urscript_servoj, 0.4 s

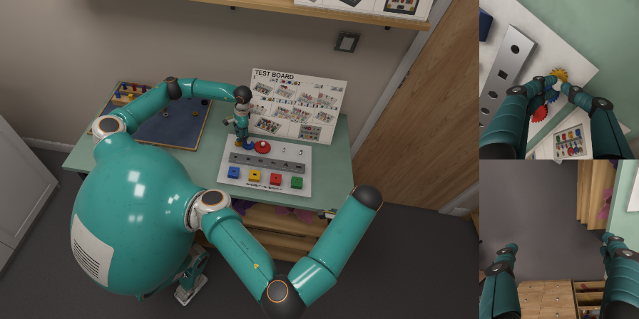R joints 104 141 -70 109 115 -98 -30, 271 -555 1013, 0 0 -100, 89 46 0, 126, tips 0 -75 146, 12 74 147, -12 74 147. L joints 110 33 -63 84 -93 99 135, 517 -18 868, -3 -1 -100, 48 88 -3, 5, tips 0 11 145, 12 -11 147, -12 -11 146. Torso joints 373. Base. Camera -187 -487 1824, 50 33 -80, 60 -80 5
servoj([1.8193, 2.4536, -1.2149, 1.9013, 2.0122, -1.7181, -0.5218]) # right
rq_move(0) # right
set_thumb([0.000, -0.075, 0.146]) # right
set_index([0.012, 0.074, 0.147]) # right
set_middle([-0.012, 0.074, 0.147]) # right
servoj([1.9218, 0.5771, -1.1048, 1.4607, -1.6238, 1.7265, 2.3638]) # left
rq_move(245) # left
set_thumb([0.000, 0.011, 0.145]) # left
set_index([0.012, -0.011, 0.147]) # left
set_middle([-0.012, -0.011, 0.146]) # left
set_torso([0.373])
set_base([0.000, 0.000, 0.0000])

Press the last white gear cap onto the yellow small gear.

servoj([1.8187, 2.4512, -1.2142, 1.8994, 2.0121, -1.7186, -0.5214]) # right
servoj([1.9134, 0.5737, -1.1116, 1.4571, -1.6304, 1.7195, 2.3605]) # left
rq_move(255) # left
set_thumb([0.000, 0.000, 0.140]) # left
set_index([0.012, 0.000, 0.143]) # left
set_middle([-0.012, -0.002, 0.143]) # left
